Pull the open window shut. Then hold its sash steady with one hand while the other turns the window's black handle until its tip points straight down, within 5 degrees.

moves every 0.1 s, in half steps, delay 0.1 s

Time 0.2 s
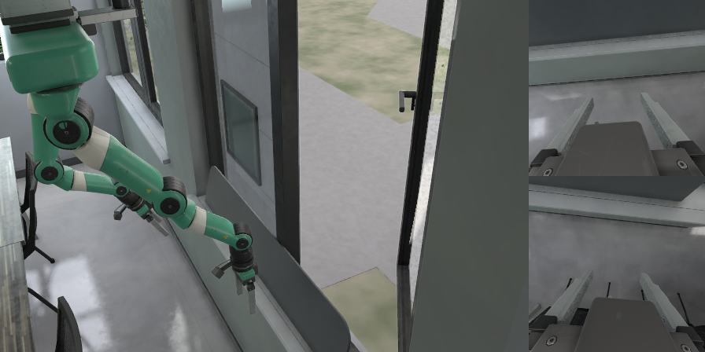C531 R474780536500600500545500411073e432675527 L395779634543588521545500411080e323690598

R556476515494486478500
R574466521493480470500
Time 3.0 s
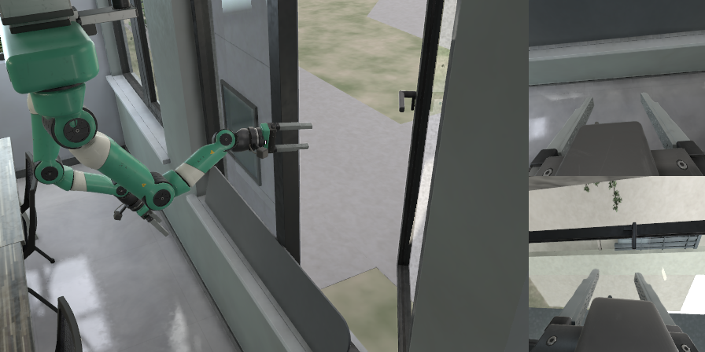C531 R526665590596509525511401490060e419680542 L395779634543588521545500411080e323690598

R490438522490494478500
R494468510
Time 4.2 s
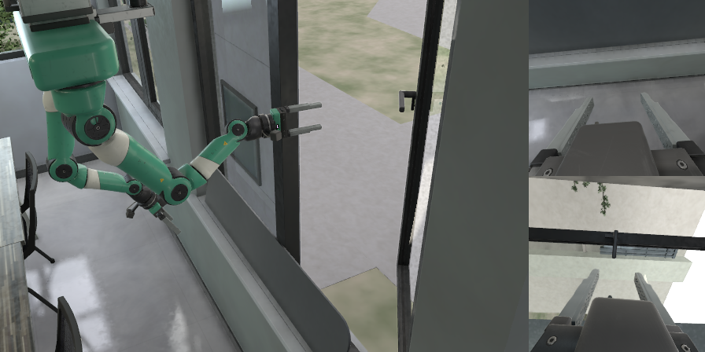C531 R538654596596498528499400496060e430679546 L408779637543588521544500410080e334690601

B561485499
B559486499
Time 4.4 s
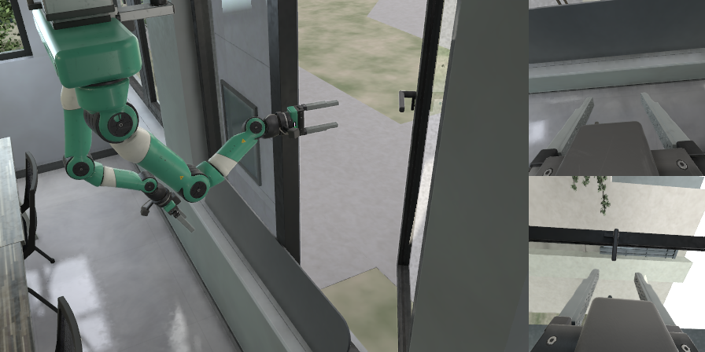C531 R551654599596499528499400497060e442679548 L421779640543588521544500410080e346690603

B553487499
R498500500 B543489499
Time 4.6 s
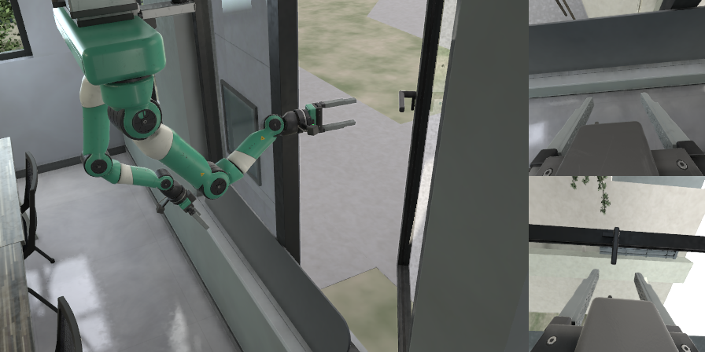C531 R564654602596499527499400497060e455679551 L434779642543588521544500410080e359690606

B531492500
B517496500
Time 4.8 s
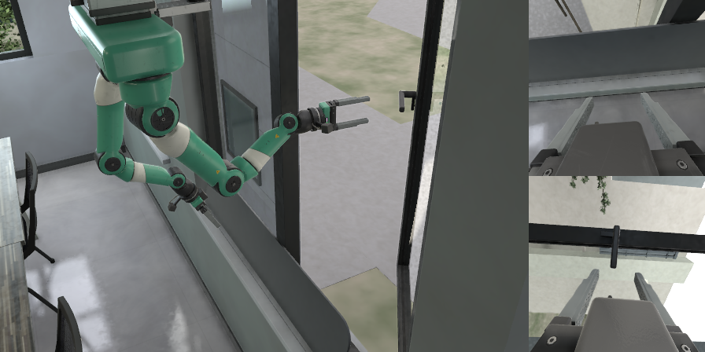C531 R572654603596499527499400497060e465679553 L443779644543588521544500410080e369690609

hold
hold
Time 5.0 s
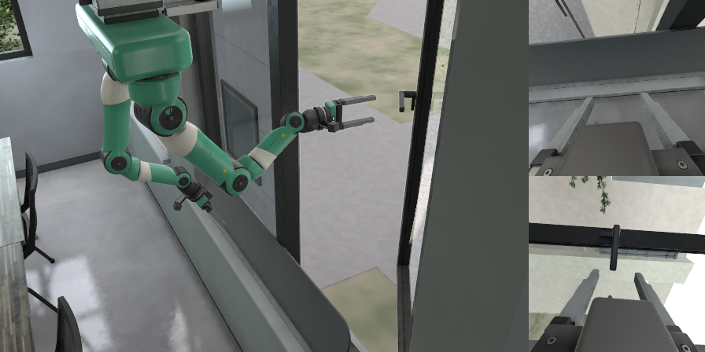C531 R575654604596499527499400497060e470679554 L446779645543588521544500410080e373690610

hold
hold
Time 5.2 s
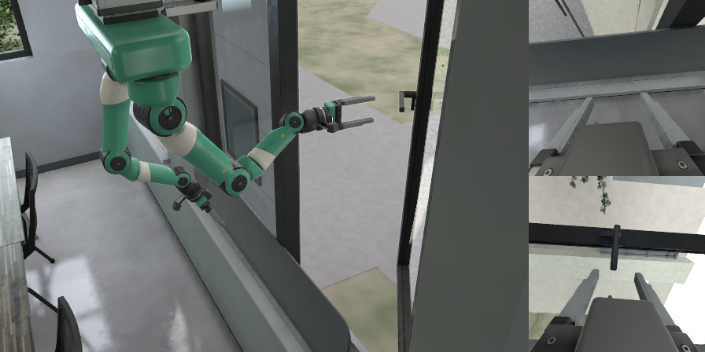C531 R575654604596499527500400497060e469679554 L445779645543588521544500410080e373690610

hold
R536500509500500500490
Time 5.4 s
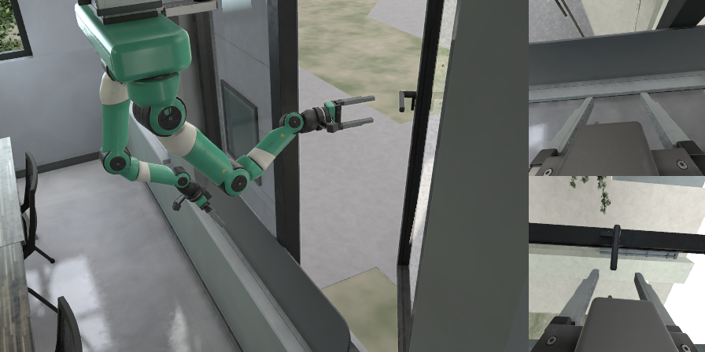C531 R574654604596499527500400497060e469679554 L445779645543588521544500410080e373690610

R575502520
R611502527
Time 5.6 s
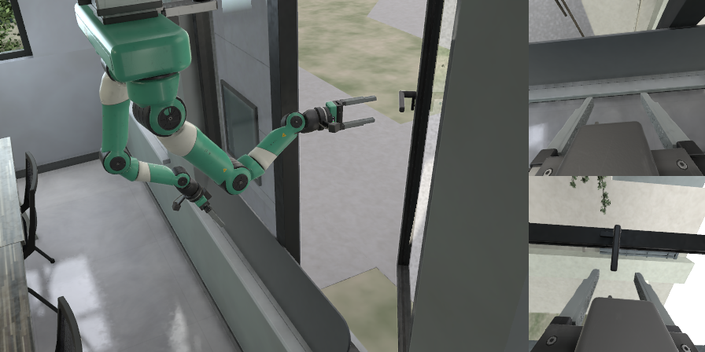C531 R578655605596499527500400497052e470678555 L444779645543588521544500410080e373690609

R621502531
R609502527
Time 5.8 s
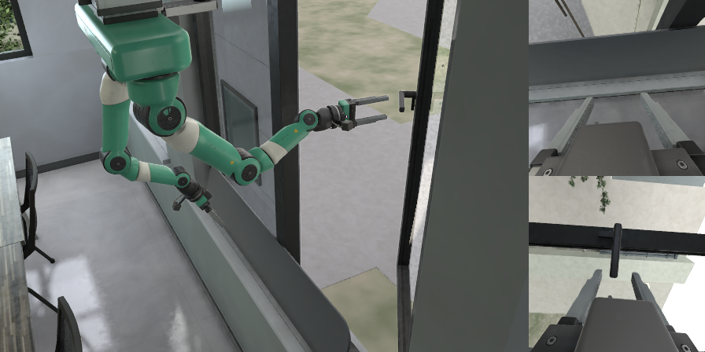C531 R588655607596498527499400497050e477672557 L445779645543588521544500410080e373690610

R589502524
R558504517
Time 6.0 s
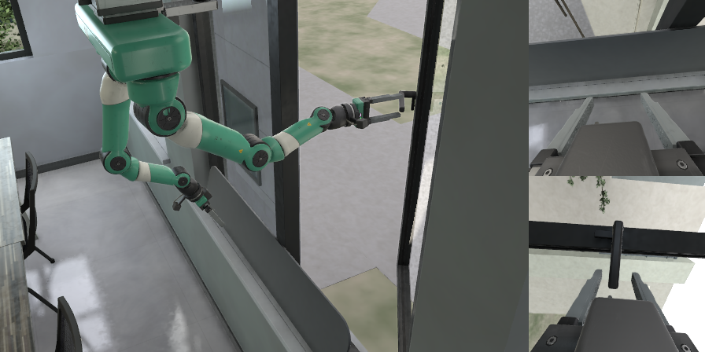C531 R598655610596498527499400497050e485664561 L445779645543588521544500410080e373690610

R534502511500498500500
R516502508
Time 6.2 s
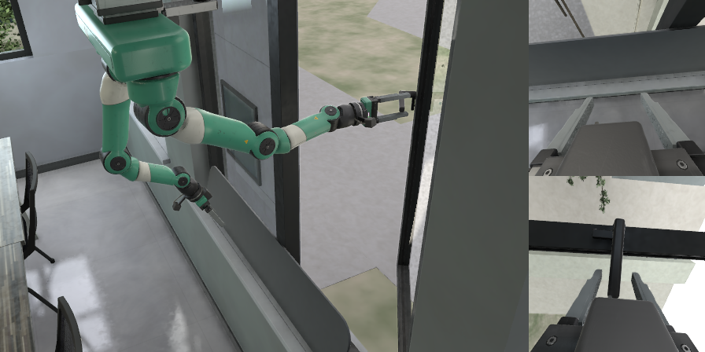C531 R603655611596498527499400497050e490656563 L445779645543588521544500410080e373690610

R506502504
hold
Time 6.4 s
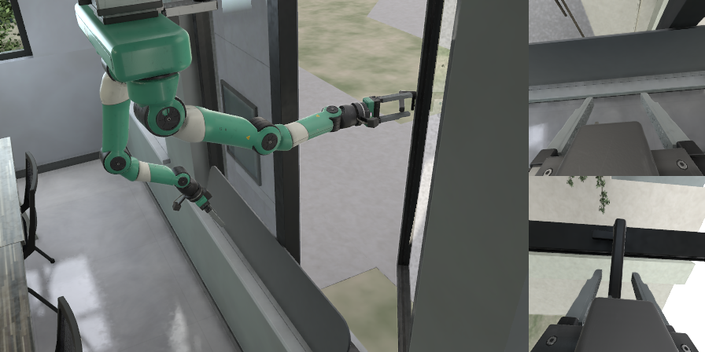C531 R604655612596498528499400497050e492652563 L445779645543588521544500410080e373690610

R500500500500500500460
R500500500500500500460
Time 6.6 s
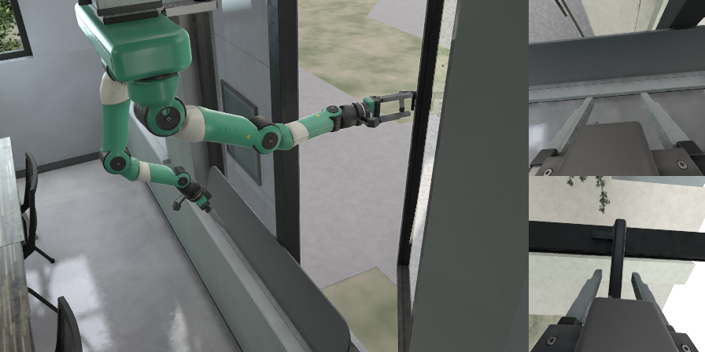C531 R604655612596498528499400497050e492652563 L445779645543588521544500410080e373690610

R500500500500500500460
R500500500500500500468
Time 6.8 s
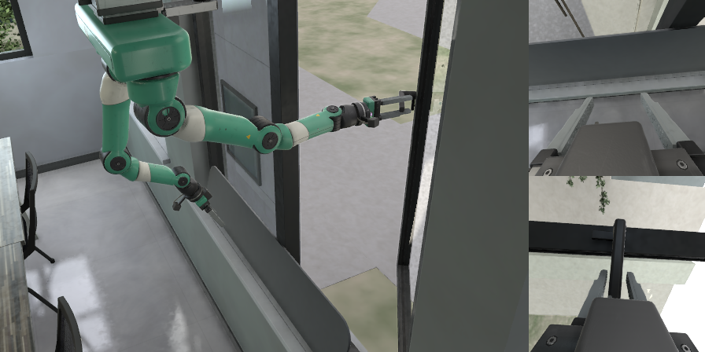C531 R604655612596498528499400497025e492652563 L445779645543588521544500410080e373690610

hold
hold
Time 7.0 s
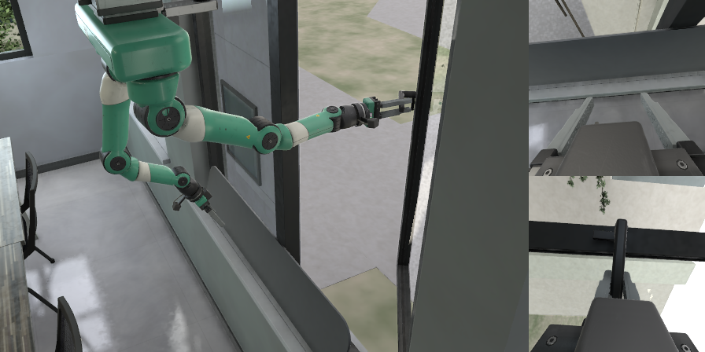C531 R604656612596498528499400497018e492652563 L445779645543588521544500410080e373690610

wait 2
B495502500
B484507500
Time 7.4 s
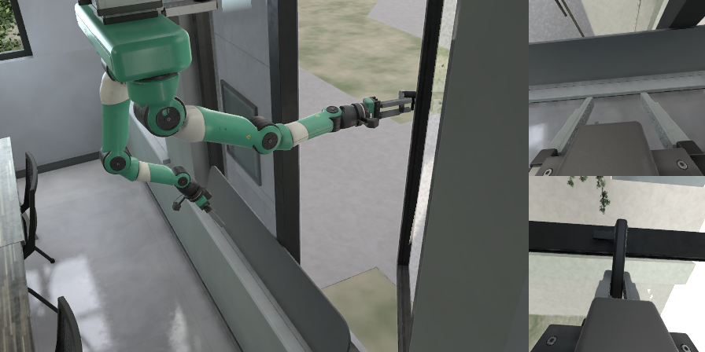C531 R604656612596498528499400497018e492652563 L445779645543588521544500410080e373690610

B470514500
B461518500
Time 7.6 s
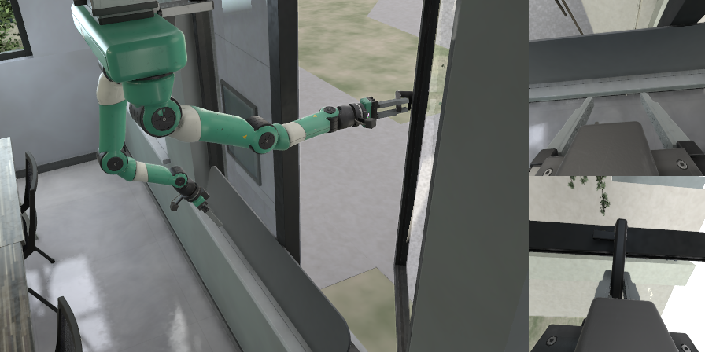C531 R600656612596499529499400497018e489652563 L441779645543588521544500410080e370690609

B462518499
B472513499
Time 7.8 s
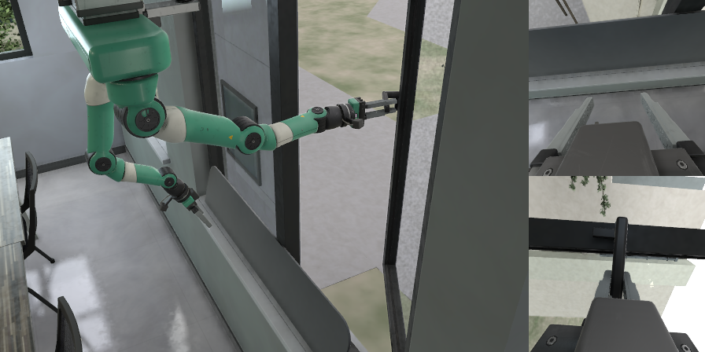C531 R590656612596499529500400497018e481651563 L431779644543588521544500410080e362690609

hold
hold
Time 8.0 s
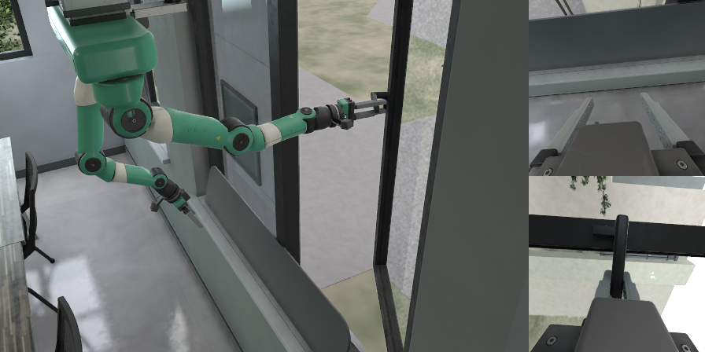C531 R584656611596499529500400497018e473651563 L424779644543588521544500410080e354690609

hold
hold
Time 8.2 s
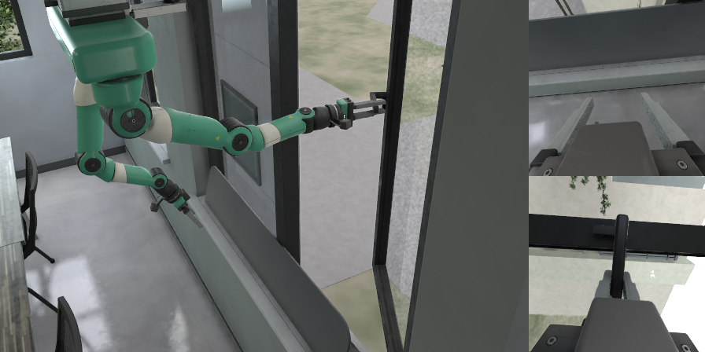C531 R584656611596499528500400497018e472652563 L425779644543588521544500410080e353690609

R500496498
hold
hold
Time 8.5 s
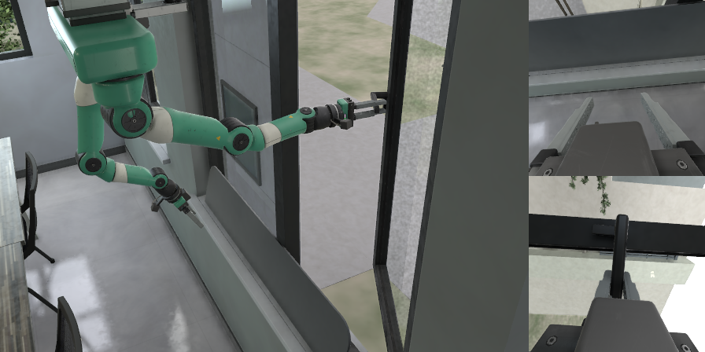C531 R585656611596499528499400497018e473652563 L426779644543588521544500410080e354690609

R484498496500498500500 L516488486496500498460
R464500495500496500500 L531476471492500494460
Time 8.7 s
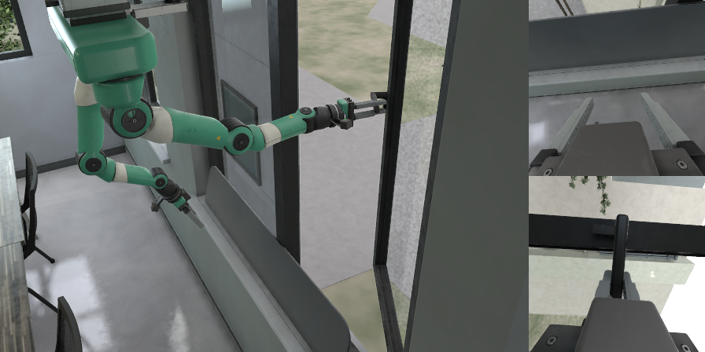C531 R585656611596499528499400497018e473652563 L426779644543588521544500410080e354690609

R436500492500494500500 L555458449486500490460
R414500488500492500500 L570446432480498487460
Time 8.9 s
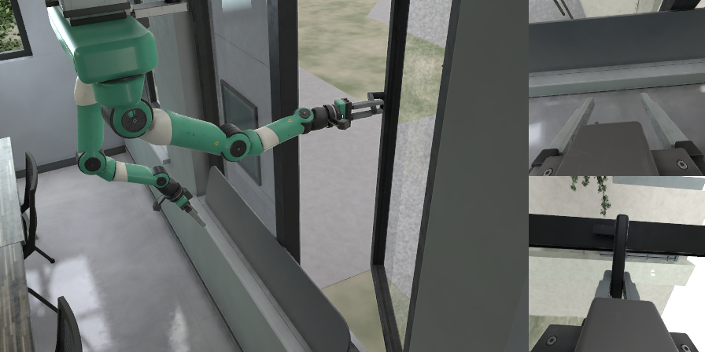C531 R581656611595499530500400497018e471656562 L429776641545588519544497410070e353690610

R398500485500490500500 L584438422476498485460
R393498481500488500500 L588434420476500485460
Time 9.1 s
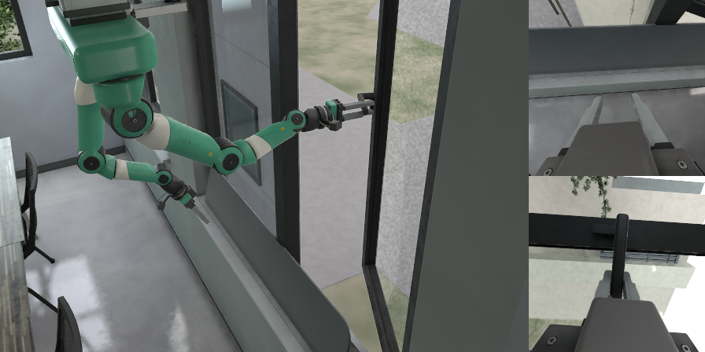C531 R573656610595499533500400497018e465665559 L436771635548587514545489411042e353690612

R399500479500488500500 L592434421476500483466
R403500477500488500500 L594434421476500483500
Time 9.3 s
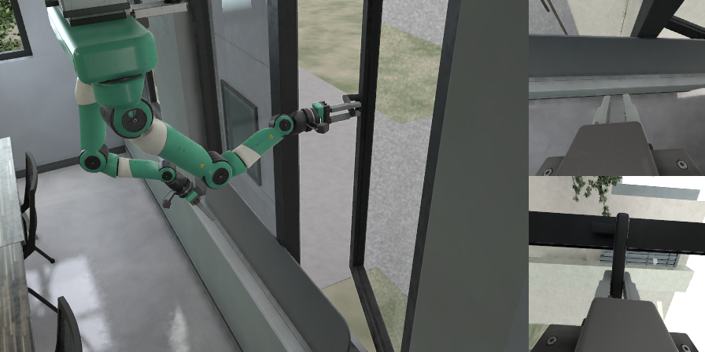C531 R563656608593499537500400497018e458673555 L443765628552585508544481412013e355691615

R405500473500488500500 L598436423476500483500
R405500471500488500500 L600436427476500485500
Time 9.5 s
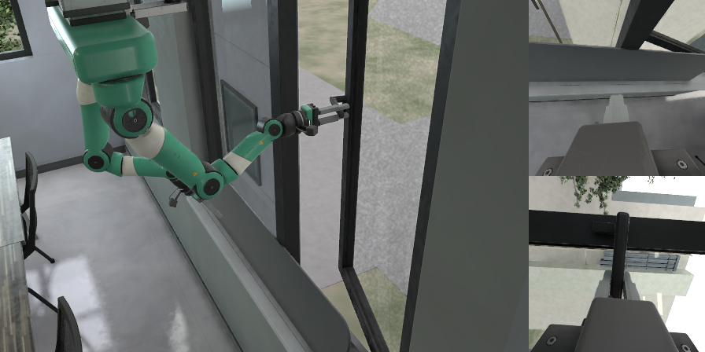C531 R554656606591499541501400497018e451679552 L452759621557582502543472414000e358691616

R405500467500490500500 L602438431476500485500
R407500465500490500500 L604440435476500485500
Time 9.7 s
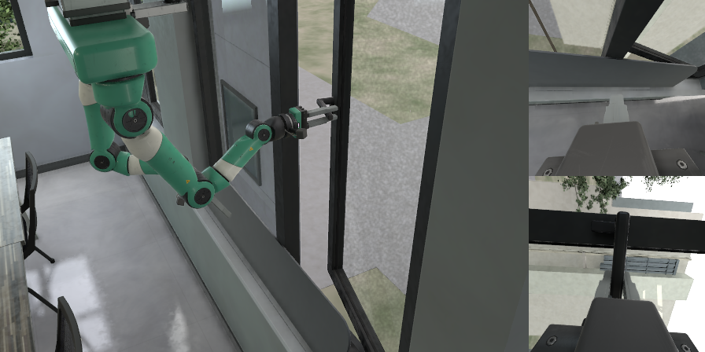C531 R545656603590500545501400497018e445683548 L461754615560580496542464417000e363692617

R409500462500490500500 L606446443476498483500
R413500460500490500500 L611450451476498483500
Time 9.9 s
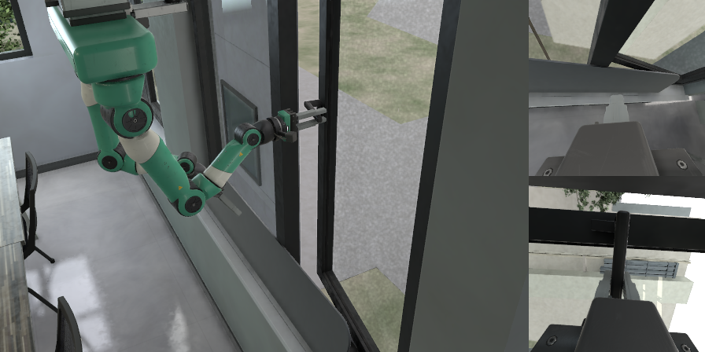C531 R536656600588499548501400497018e439687543 L470749609564576490540456420000e369692618

R421500462500492500500 L607462467478500485500
R431500466500492500500 L600472481482500486500
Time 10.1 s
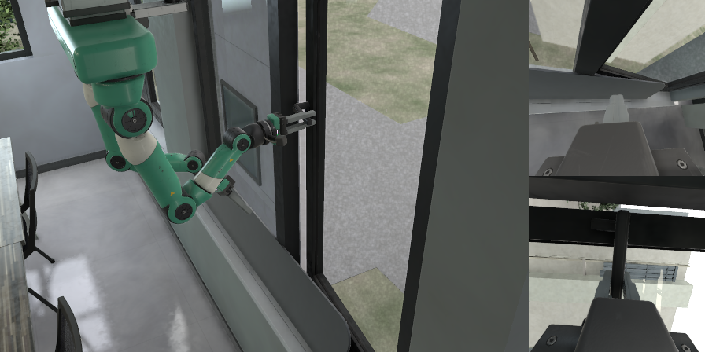C531 R528656596586500551501400497018e433689539 L480744605568572485538448424000e376692617

R445500471 L582484498488500492500
R457500477 L564492504
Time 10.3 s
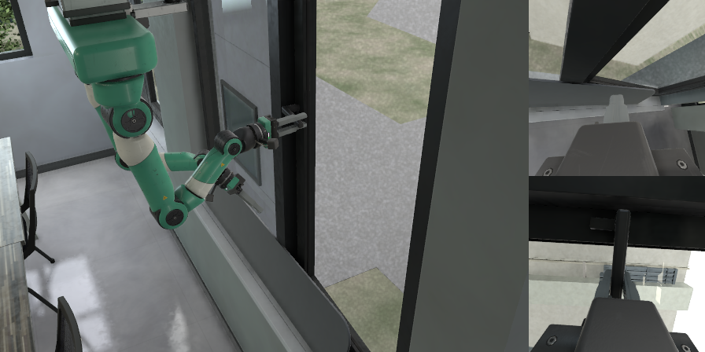C531 R522656592585500553501400497018e428691535 L489742603571568481536442427000e384691617

R474500487 L540496507
L518500506
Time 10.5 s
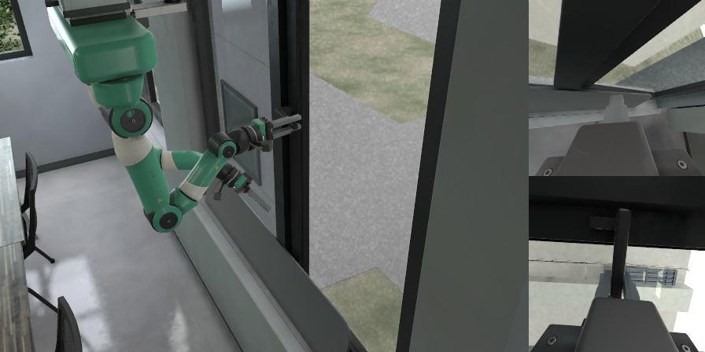C531 R519656590584500554501400497018e424692533 L495742604571567480536441428000e390690617

hold
hold
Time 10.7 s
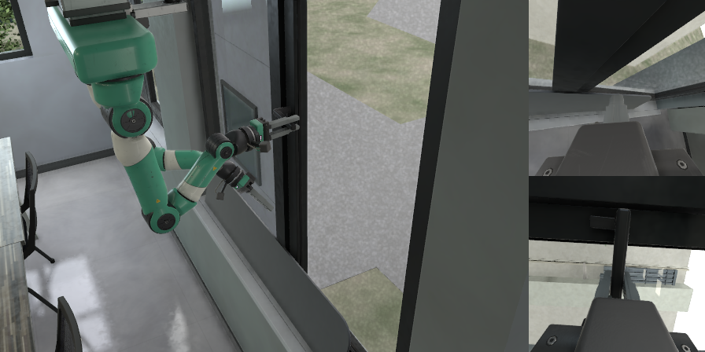C531 R518656590584500554501400497018e423692532 L496742604571567480536441428000e392689617

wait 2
R494500500 L516500504500500498500
R488500496 L532500507
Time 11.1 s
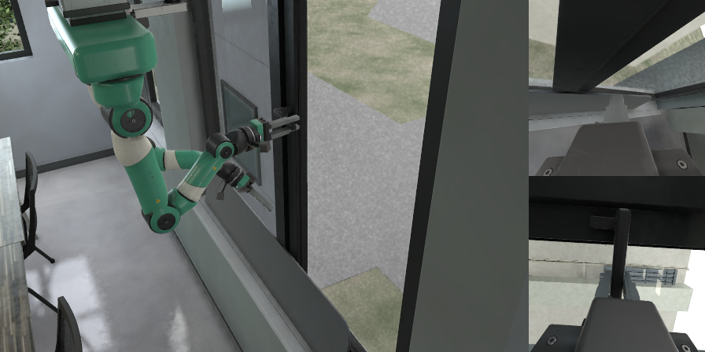C531 R518656590584500554501400497018e423692532 L496742604571567480536441428000e392689617

R484500492 L544500509
R482500492 L540500509
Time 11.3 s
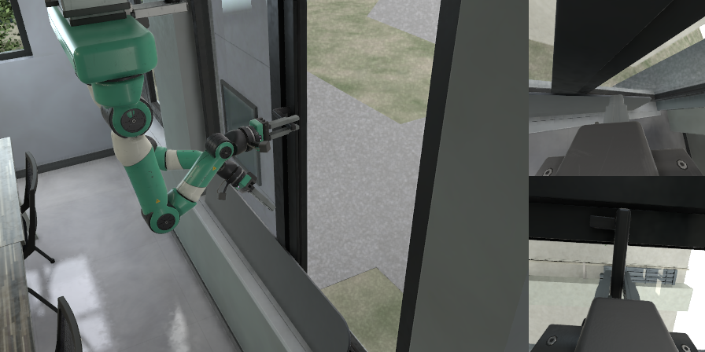C531 R517656589584500554501400497018e422692532 L499742604572567480535440428000e394689618

R484500492 L534500507
R484500492 L528500507
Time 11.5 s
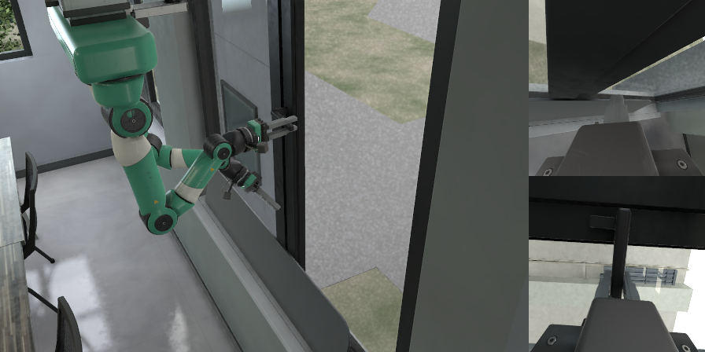C531 R516656588584500554501400497018e421692531 L503742605572567480535440428000e399687618

R484500492 L522500505
R482500490 L518500504
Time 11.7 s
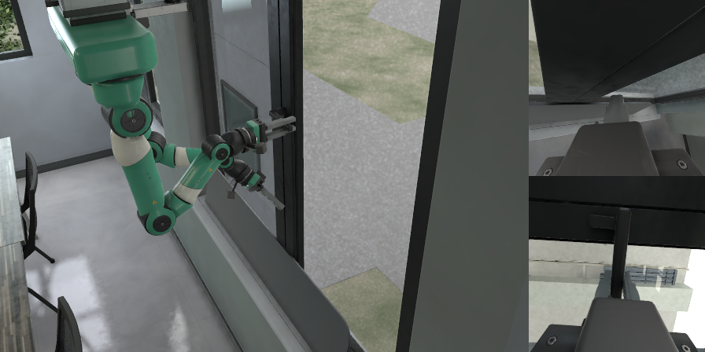C531 R515656588584500554501400497018e420692531 L506742606572567480535440428000e402686618

R480500491
hold
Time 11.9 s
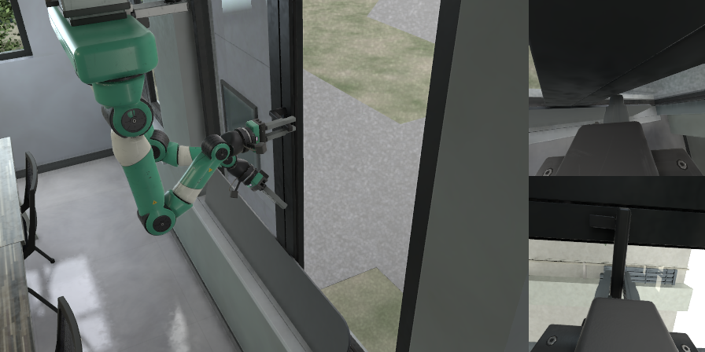C531 R515656588584500554501400497018e420692531 L508741606572567480535440428000e404685618

hold
hold
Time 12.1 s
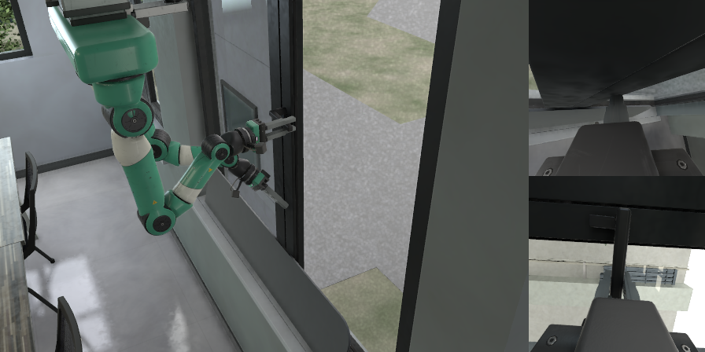C531 R515656588585500553501400497018e420692531 L509741607572566480535440428000e405685618

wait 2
L492504496
L492506494
